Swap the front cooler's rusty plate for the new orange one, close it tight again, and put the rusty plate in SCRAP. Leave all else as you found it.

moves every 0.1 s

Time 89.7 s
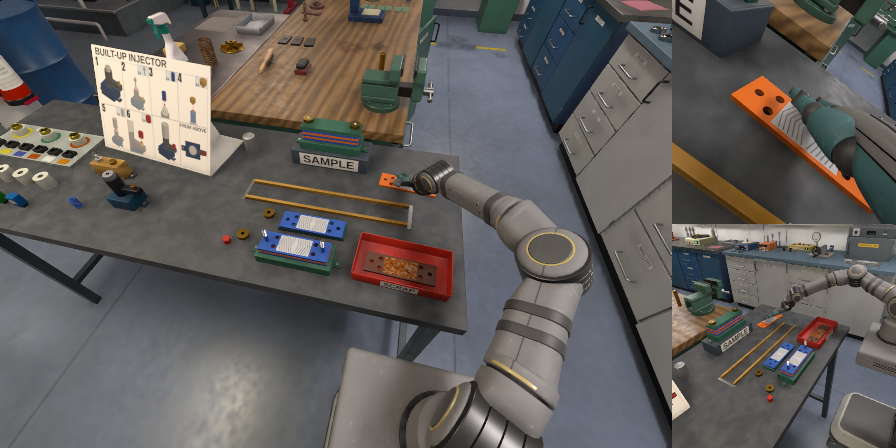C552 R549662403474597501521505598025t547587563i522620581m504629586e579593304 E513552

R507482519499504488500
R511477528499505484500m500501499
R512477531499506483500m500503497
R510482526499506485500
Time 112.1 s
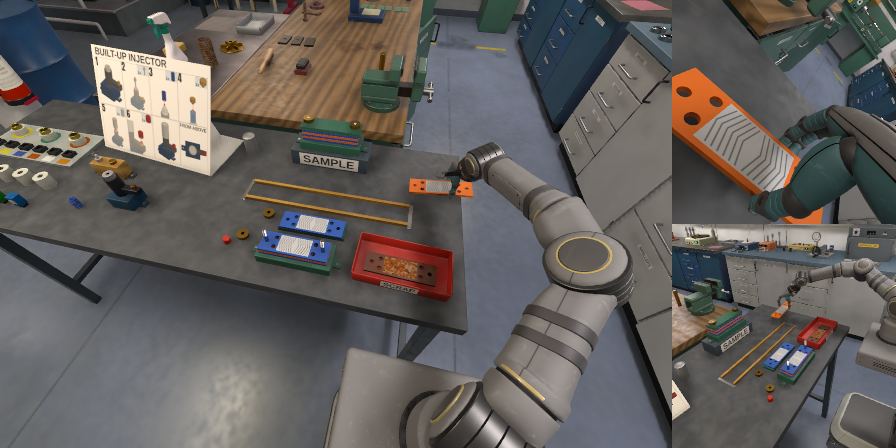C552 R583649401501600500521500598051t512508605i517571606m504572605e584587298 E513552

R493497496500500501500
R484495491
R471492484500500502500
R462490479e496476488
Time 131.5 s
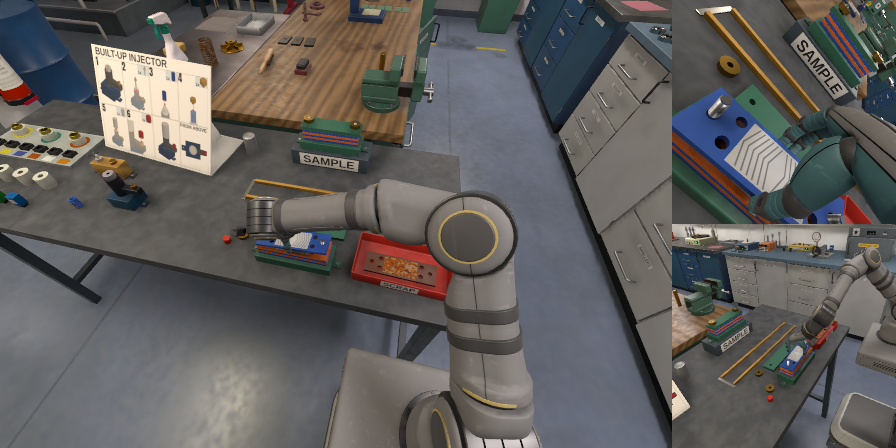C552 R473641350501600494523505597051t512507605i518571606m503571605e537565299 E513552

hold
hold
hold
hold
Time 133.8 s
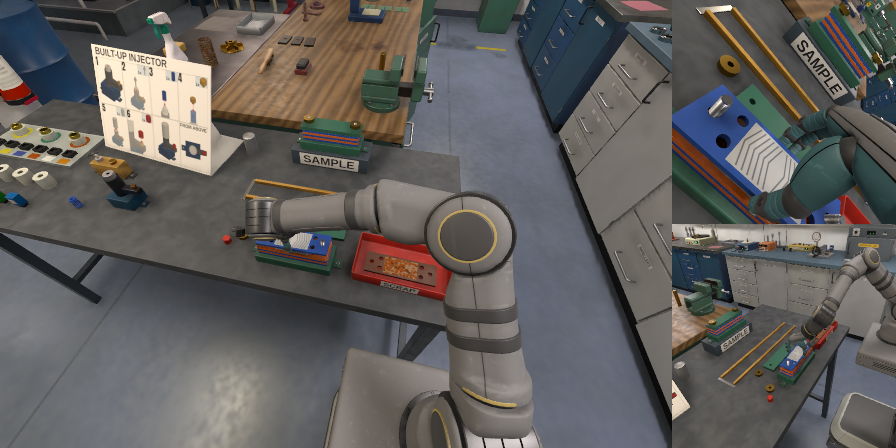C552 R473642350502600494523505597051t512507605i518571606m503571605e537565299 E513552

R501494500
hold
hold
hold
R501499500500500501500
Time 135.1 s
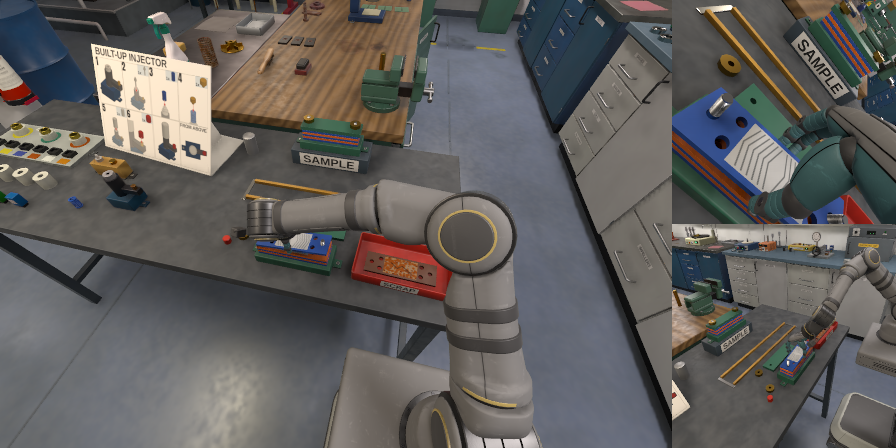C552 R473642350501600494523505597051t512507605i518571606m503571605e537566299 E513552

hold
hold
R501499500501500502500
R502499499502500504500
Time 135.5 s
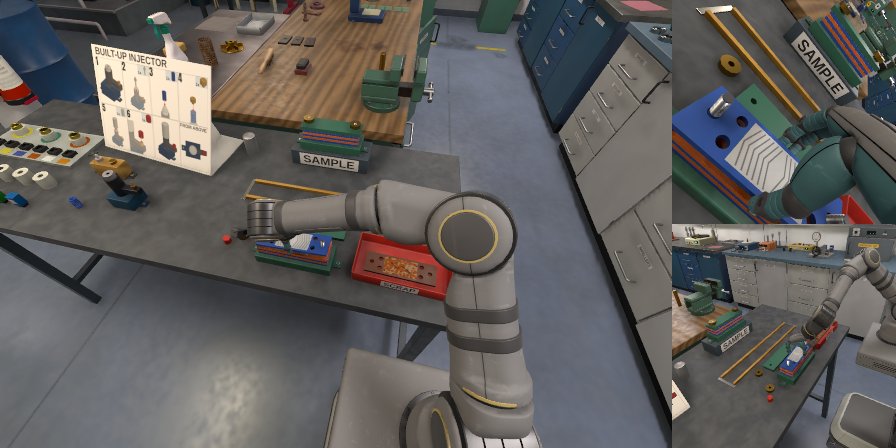C552 R473642350500600495523505597051t512507605i518571606m503571605e537565299 E513552

R502500499502500504500
R502501499502500504500
R501501500
R501500500
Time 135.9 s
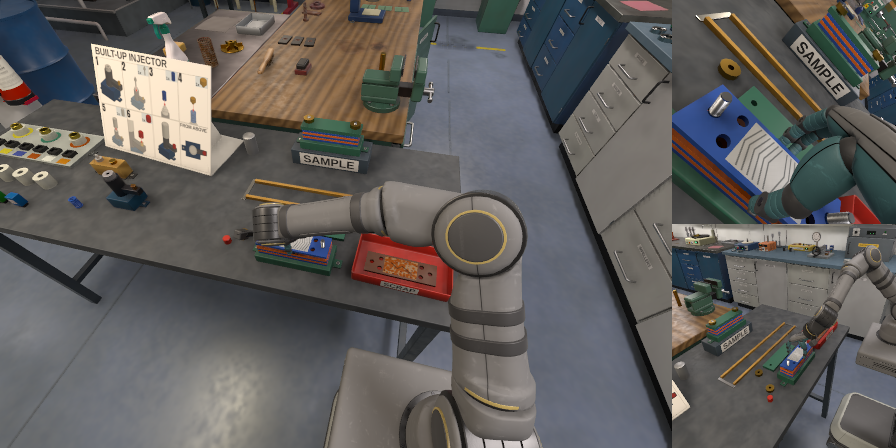C552 R473643349496600497522504597051t512507605i518571606m503571605e539564298 E513552

hold
hold
R501503500501500499500
R501506499502500499500
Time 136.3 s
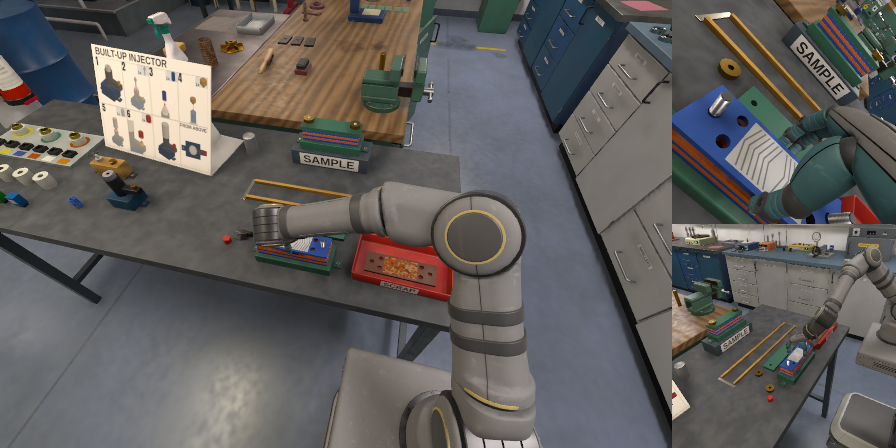C552 R473644350497600498522503597051t512507605i518571606m503571605e539564298 E513552

R501505499502500499500
R501502500
R501500500
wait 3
Rt501522497i499487499m501492500
R501500500t500508500i500496500m500497500
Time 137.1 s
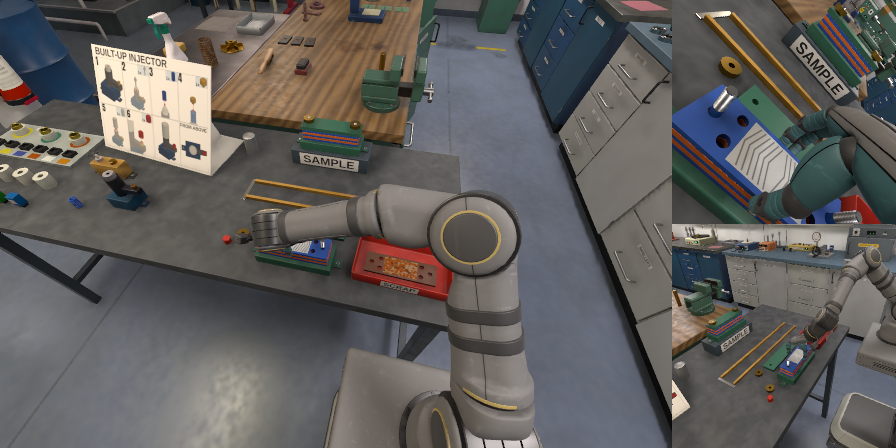C552 R473645349498600499522501597053t512506605i518572606m503572606e538565299 E513552

Rt500499500i500501500m500501500
Rt500499500i500501500
Rt500499500i500502500m500502500
Rt500498500i500502500m500502500
Rt500495500i500505500m500505500
Rt500496500i500504500
hold
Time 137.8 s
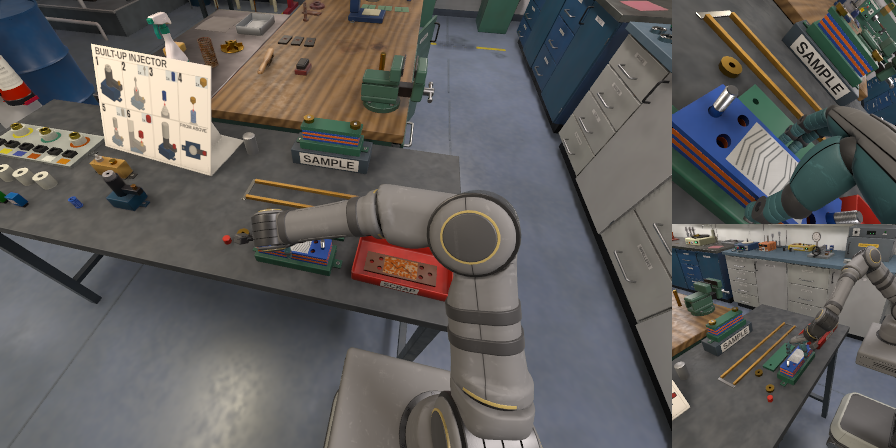C552 R473645349498600499522501597063t512501605i518577606m503577605e538565299 E513552

hold
hold
Rt501501500
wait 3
R501490500t500497500i500503500m500502500
R502481501
R505471508m500502500
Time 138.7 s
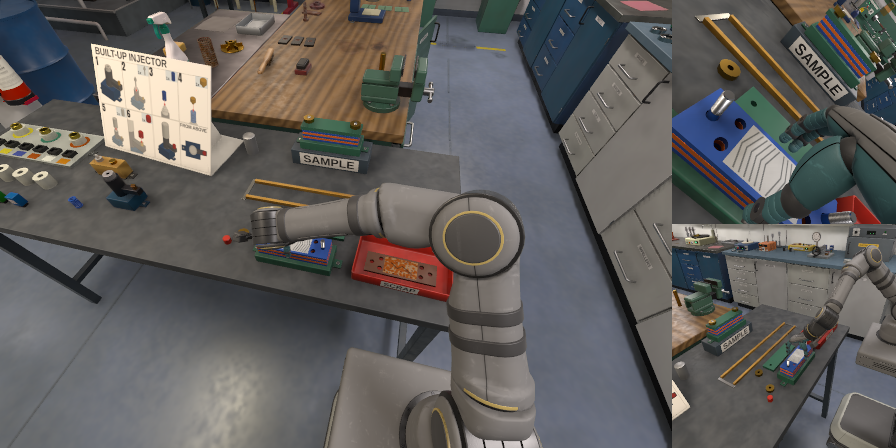C552 R473642349497600499522501597068t513499605i518580606m503579605e538564298 E513552

R509470518500500499500e508497497
R514480533e508505506
R519495545501500499500e507513514
R522509552501500499500
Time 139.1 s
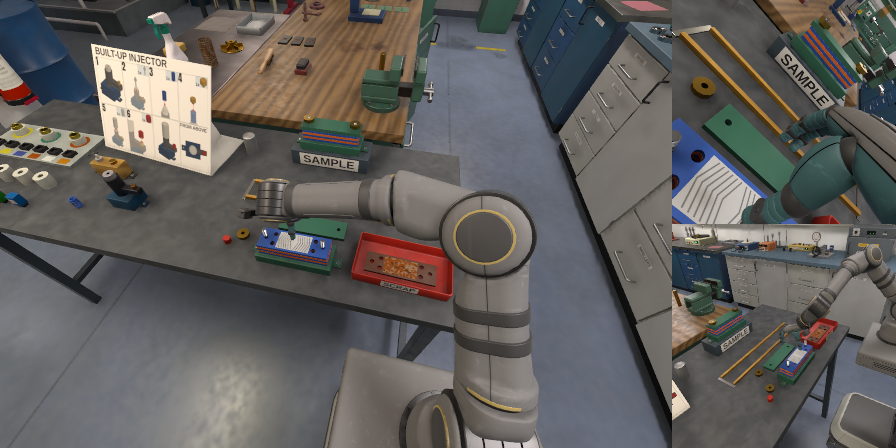C552 R476635357498600499522501597069t513498605i518580606m503580605e541564299 E513552

R522519550501500499500
R515531535
R508541518
R503539505
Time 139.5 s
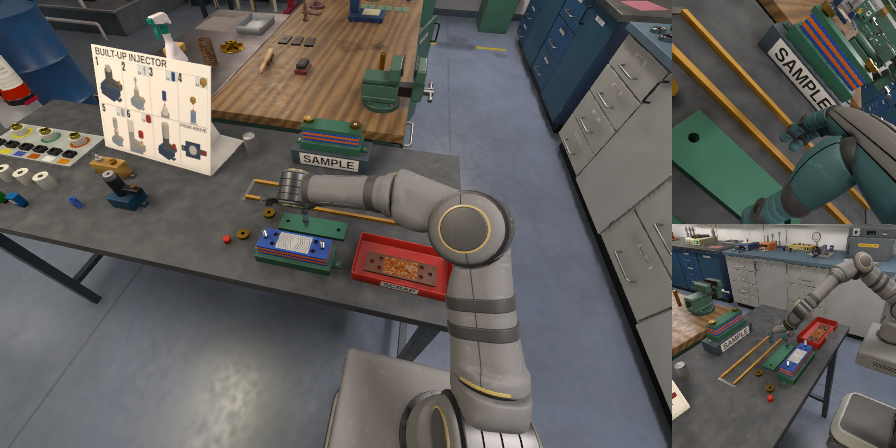C552 R482645373500600500522500597069t513498605i518580606m503580605e541572305 E513552

R501530500
R501517499
hold
hold
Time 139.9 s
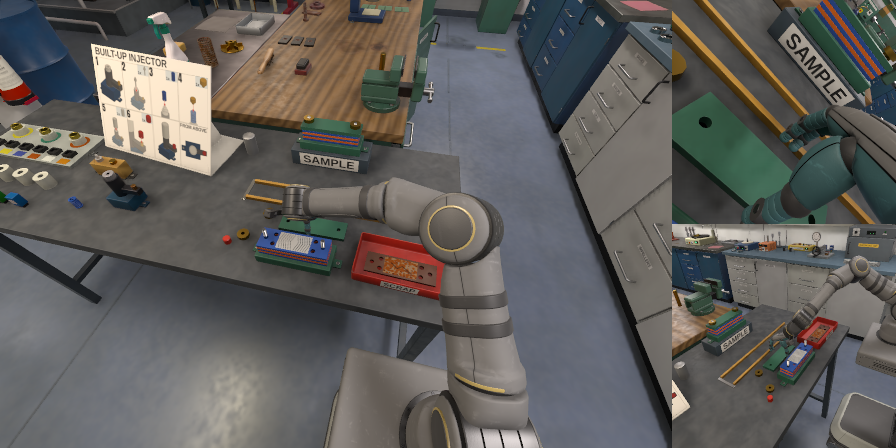C552 R482653373500600500522500597069t513498605i518580606m503580605e540575307 E513552

hold
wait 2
R501505500e501505503
R501511500
R501513500
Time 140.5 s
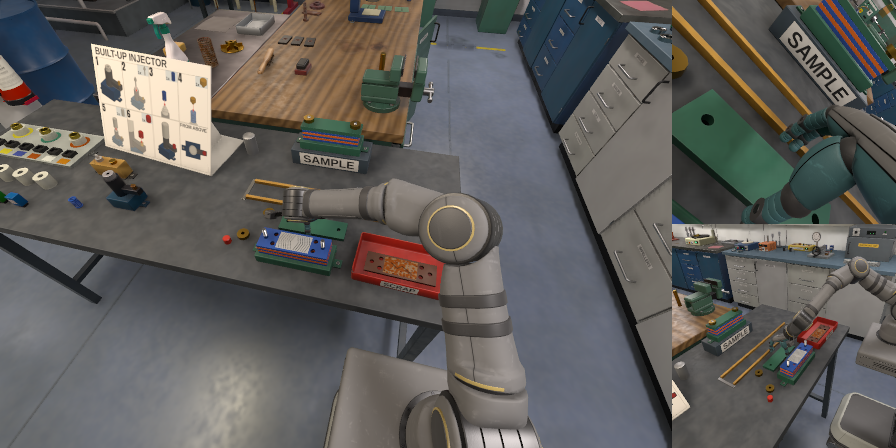C552 R482655373500600500522500597069t513498605i518580606m503580605e540576307 E513552

R501511500500499499500
R501507500
R501503500500500500500
hold
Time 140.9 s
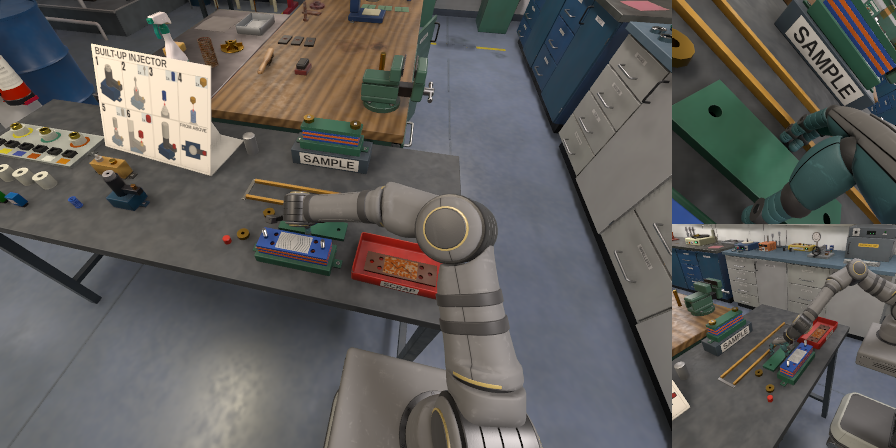C552 R482658373500600500522500598069t513498605i518580606m503580605e539577308 E513552

Rt500502500i499498500m500498500
Rt500507500i499493500m500492500
Rt500511500i500489500m500488500
Rt500510500i500490500m500489500
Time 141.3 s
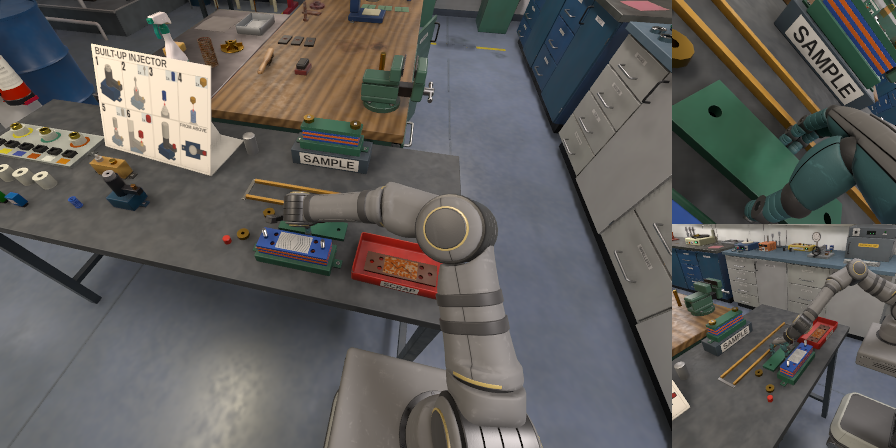C552 R482658373500600500522500598057t513504605i518574606m503573606e539577308 E513552

Rt500505500i500497500m500495500
Rm500499499
Rt500515499i500492500m500495499
Rt501526496i500485498m500491498
Rt502527496i500484498m500490498
Rt502528495i499482497m500488498
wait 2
R501493500
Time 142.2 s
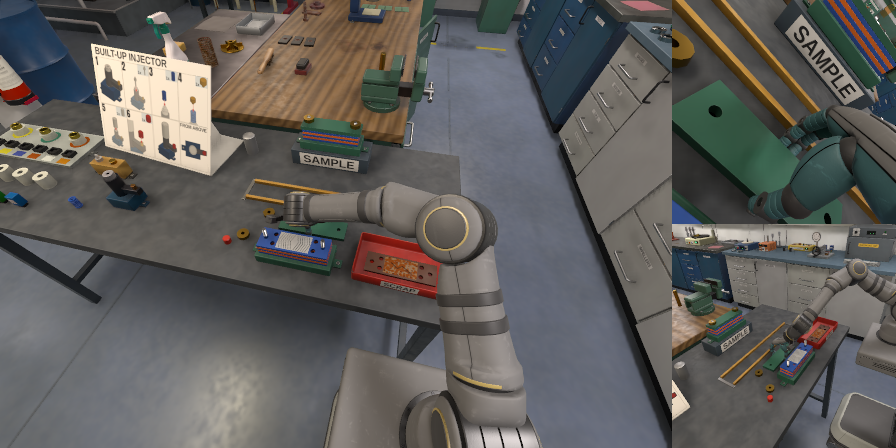C552 R482658373500600500522500598051t513507605i517570605m503571605e539577308 E513552

R501485500
R501471500
R501458500
R500445499e507481488
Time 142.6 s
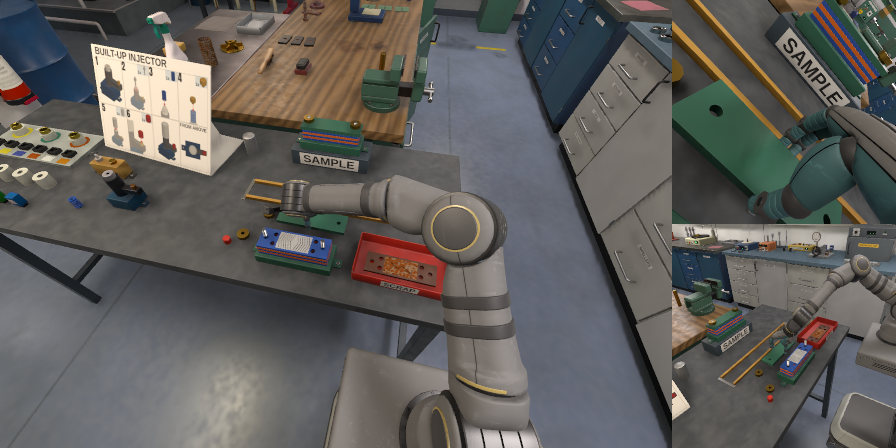C552 R482650373500600500522500598051t513507605i517570605m503571605e540573306 E513552

R499440495e506480486
R492450478e503478483
R485466460e498477480
R480480448e495479479
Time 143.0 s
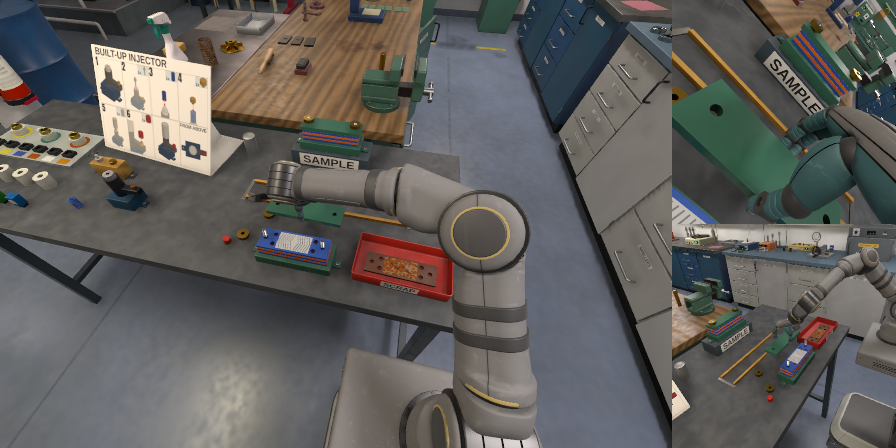C552 R479632364500600500522500598051t513507605i517570605m503571605e542566300 E513552

R480487447e493482481
R484496458
R489502471
R495504485
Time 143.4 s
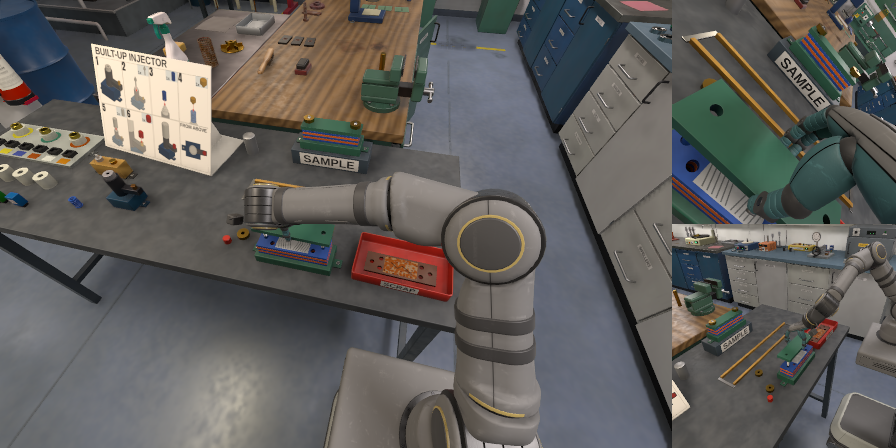C552 R473631351500600500522500598051t513507605i517570605m503571605e540561295 E513552

Rt500528495m501489498
hold
hold
R501500500499500499500
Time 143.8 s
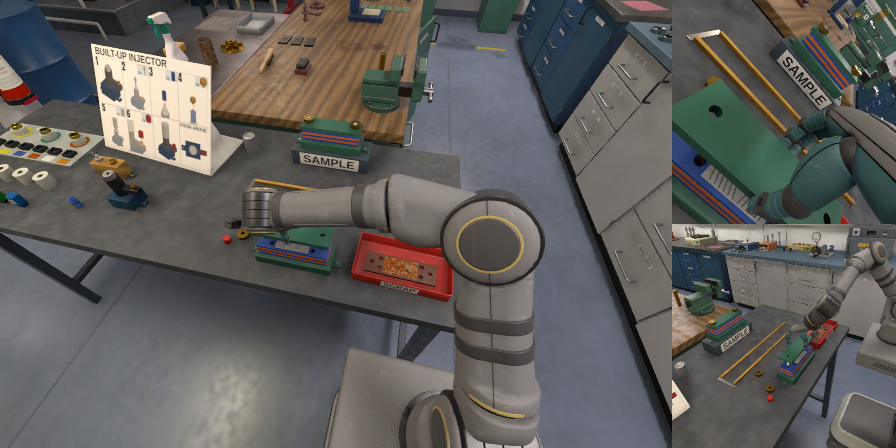C552 R473632349500600500522500598051t512507605i517570605m503571605e539561295 E513552

R501501500
R501502501
R501503501
R501505500
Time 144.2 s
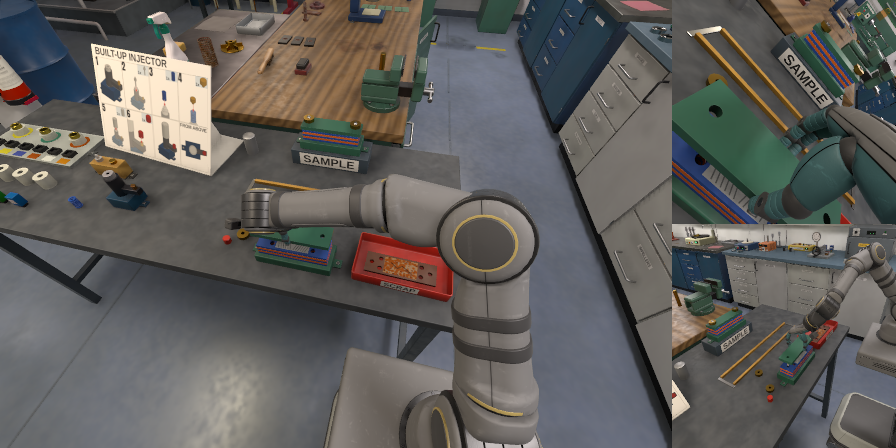C552 R473633350501600499522501598051t512507605i517570605m503571605e539561295 E513552

R501505499
R501504499
hold
hold
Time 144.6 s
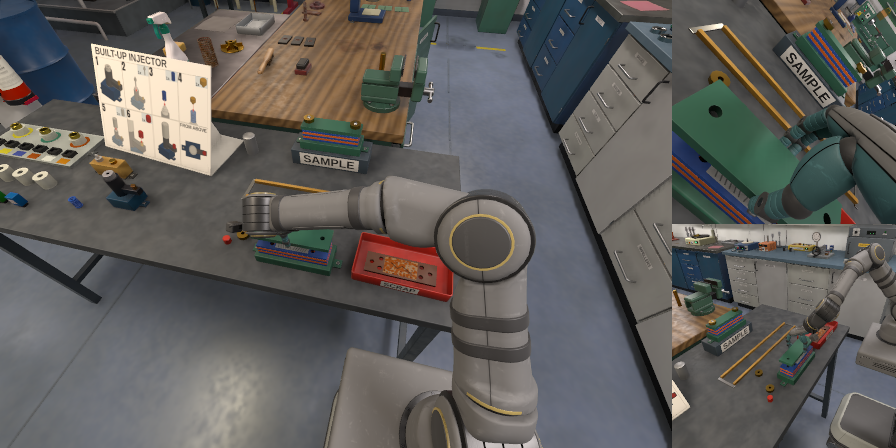C552 R473635349501600499522501598051t512507605i517570605m503571605e538562296 E513552

hold
R501505501499500501500
R501512501498501501500
R501515501498501501500
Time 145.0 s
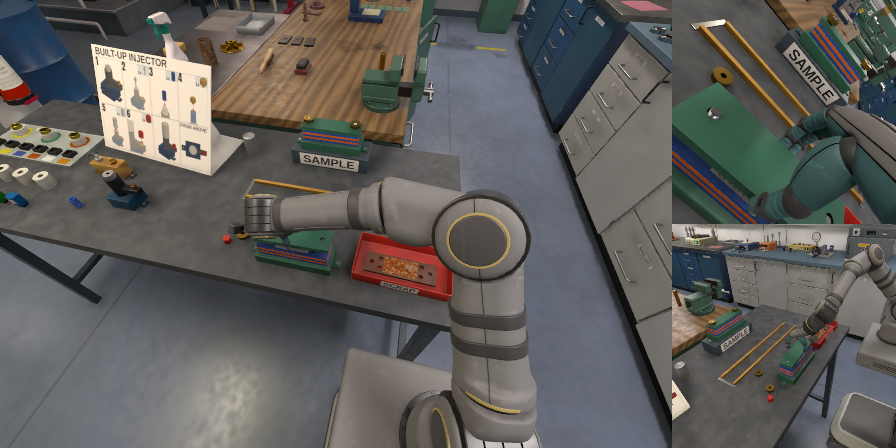C552 R473637350500600498522502597051t512507605i517570605m503571605e538563297 E513552

R501513501
R501508500
hold
Rt503529495
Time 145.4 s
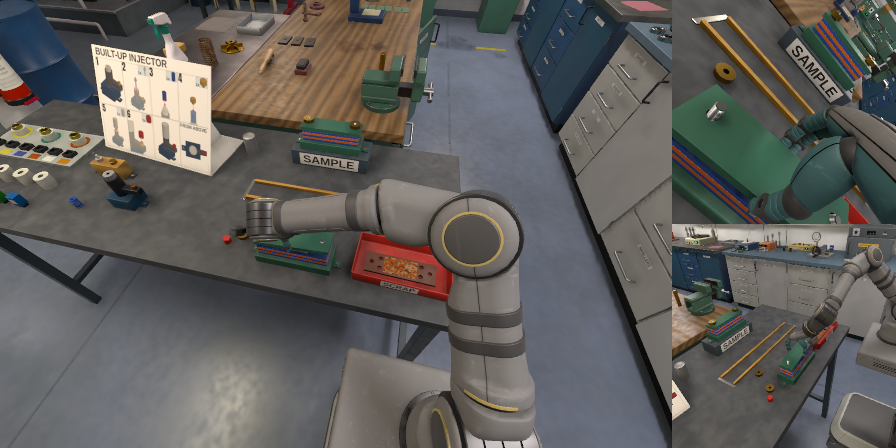C552 R472640350500600497523502597051t512506605i517570605m503570605e537564298 E513552

hold
hold
R501497500501500501500
R502496499502500502500
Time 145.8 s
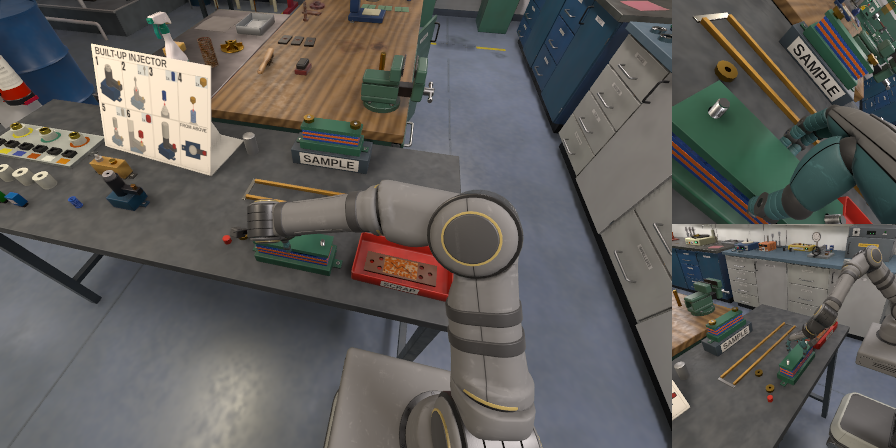C552 R473641350499600498523502597051t512506605i517570605m504570605e538564298 E513552

R502497499
R502499499
R501500500
hold
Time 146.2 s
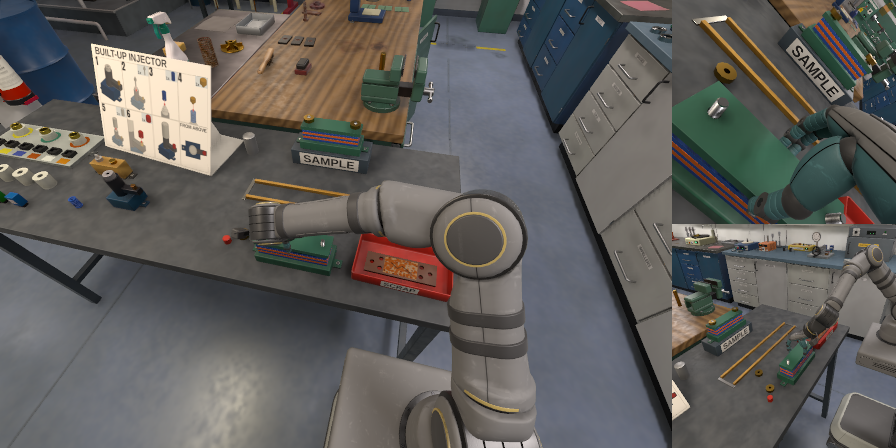C552 R473641350498600499523501597051t513506605i517570605m504570605e538563297 E513552

hold
hold
R501500500501500500500
R501502500
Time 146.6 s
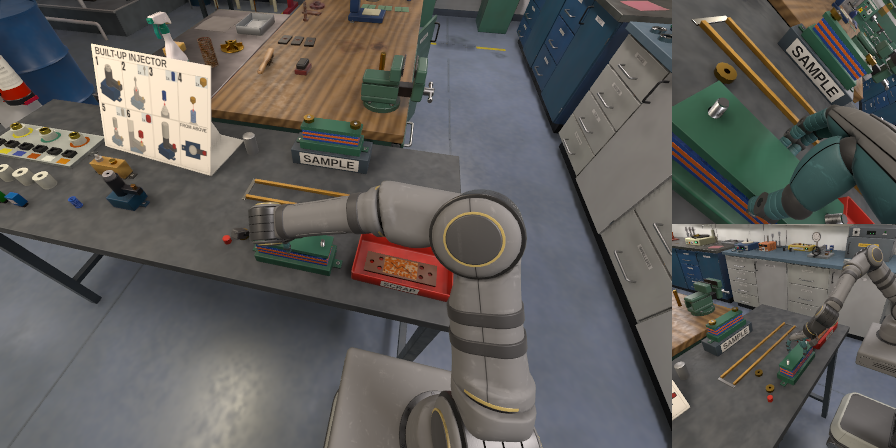C552 R473641350498600499523501597051t513506605i517570605m504570605e538563297 E513552

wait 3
R501500500t501522497i500487499m500492499
Rt500508500i500496500m500497500
Rt500499500i500501500m500501500
Rt500499500i500501500m500501500
Rt500498500i500502500m500502500
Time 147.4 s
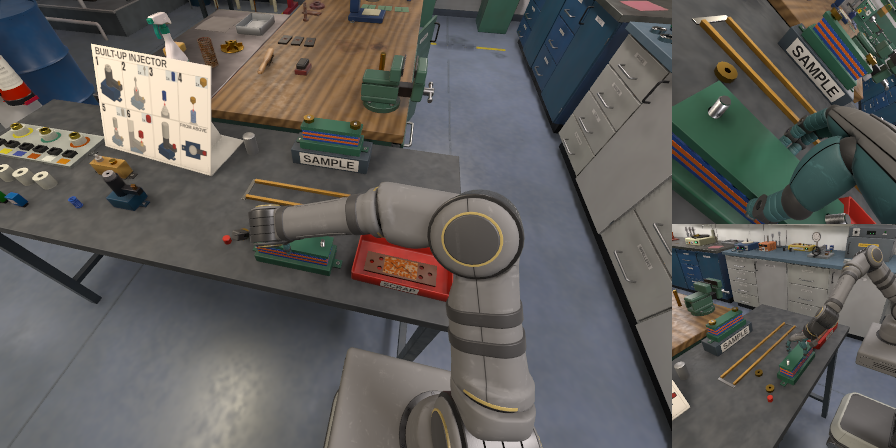C552 R473642350498600500523501597057t512503605i517573605m503573605e538564298 E513552

Rt500498500i500502500m500502500
Rt500495500i500506500m500505500
Rt500497500i500505500
hold
Rt500501500
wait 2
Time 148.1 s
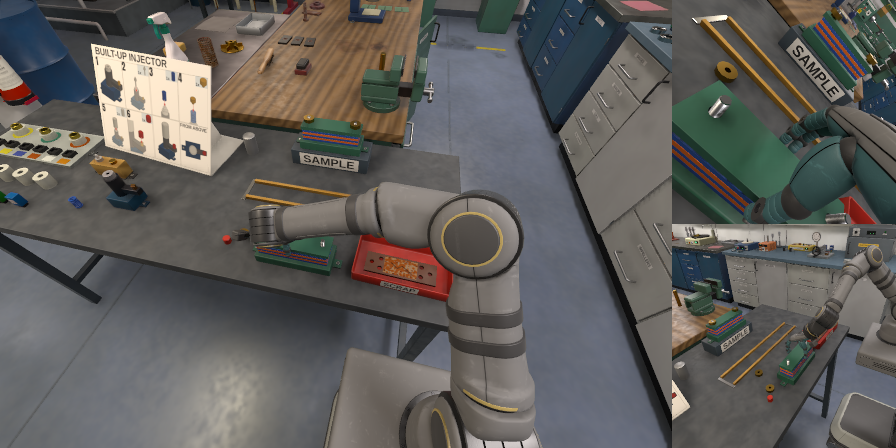C552 R473642350498600500523501597064t512501605i517578605m503577605e537564298 E513552

R501490500t500505500i500494500m500495500
R501479500t500510500i500490500e505495495
R501464501i500495500m500495500e507491491
R499456505500498500500t500504500i500495500m500495500e506491491
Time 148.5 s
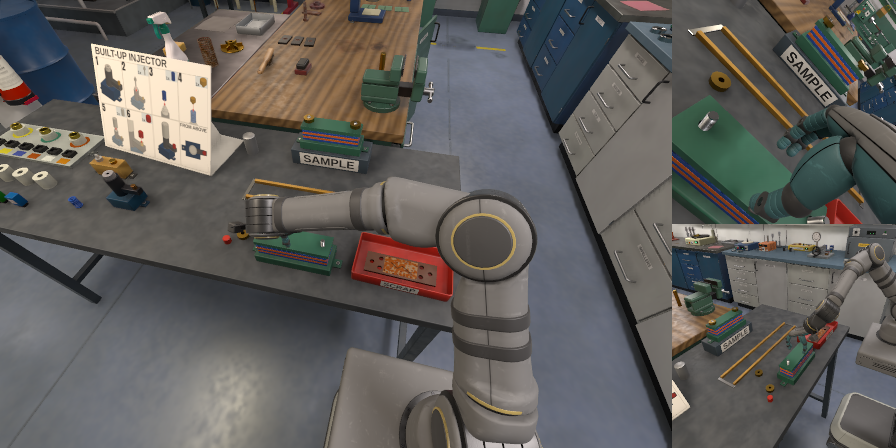C552 R472634350498600500523501597049t512509605i517570605m503572605e539562296 E513552

R489467519500493500500t500503500m500495500e498502503
R478485535500487500500t501513499i500490499m500495499e489518517
R470502546500484499500t500501500i500499500m500498500e481531527
R467510551501483500500t500499500
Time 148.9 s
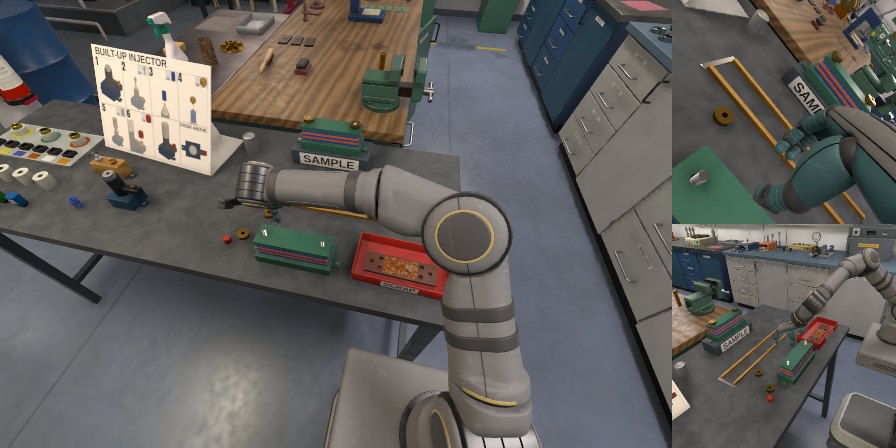C552 R465629362499600499508501600039t513515604i517565605m503567605e536566300 E513552

R467512551501483500500
R468515551501483500500
R470521546501482500500t500499500
R474530540501482500500
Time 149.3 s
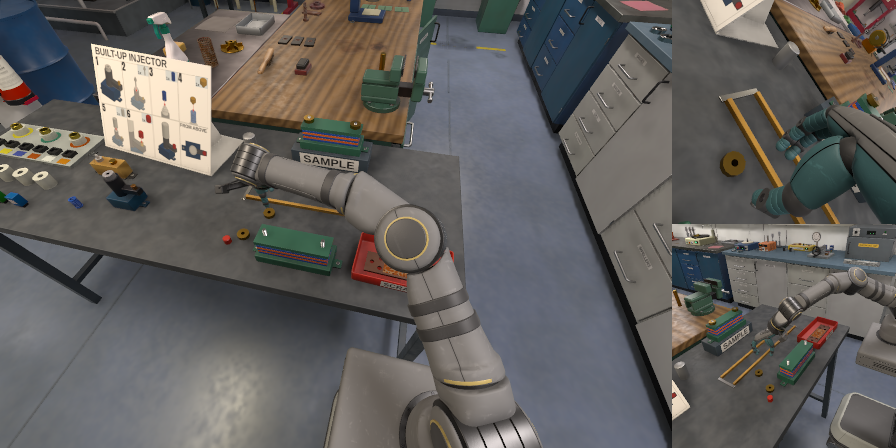C552 R453635379500600499487501599043t513512605i517567605m503568605e525581308 E513552

R484540526501483500500
R493547513502485500500
R499542504502488500500
R500532500501491500500
